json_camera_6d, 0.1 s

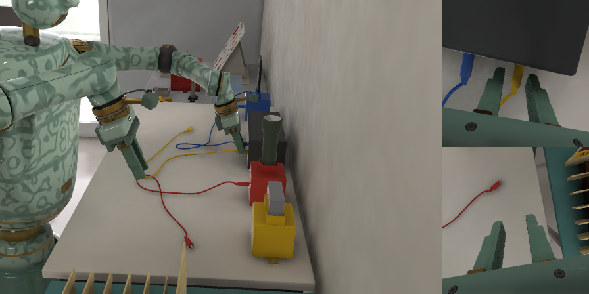R -163 44 1044, 34 86 37, -1 40 -92, 27. L 61 0 1565, 33 87 37, -1 40 -92, 27. Base. Camera 683, 4 -91 -40
{"right": {"position": [-0.163, 0.044, 1.044], "rotation": [0.940, -0.308, -0.149, -0.013, 0.402, -0.915], "gripper": 0.027}, "left": {"position": [0.061, 0.000, 1.565], "rotation": [0.945, -0.295, -0.141, -0.012, 0.398, -0.917], "gripper": 0.027}, "base": [0.000, 0.000, 0.000]}

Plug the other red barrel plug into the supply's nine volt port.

{"right": {"position": [-0.163, 0.044, 1.044], "rotation": [0.939, -0.310, -0.148, -0.012, 0.402, -0.916], "gripper": 0.027}, "left": {"position": [0.048, -0.024, 1.554], "rotation": [0.945, -0.296, -0.140, -0.012, 0.397, -0.918], "gripper": 0.027}, "base": [0.000, 0.000, 0.000]}
